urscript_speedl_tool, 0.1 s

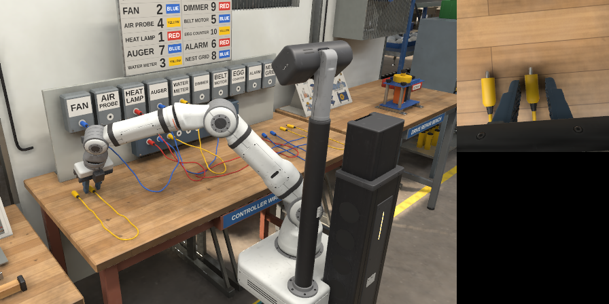R -451 645 1173, -28 90 33, 75 0 66, 30. Base. Camera 661, 0 40 92, 100 -1 0

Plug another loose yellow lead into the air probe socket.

speedl(in_tool([0.000, 0.000, 0.000, 0.00, 0.00, 0.00]), a=5)
rq_move(185)
set_base([0.000, 0.000, 0.00])
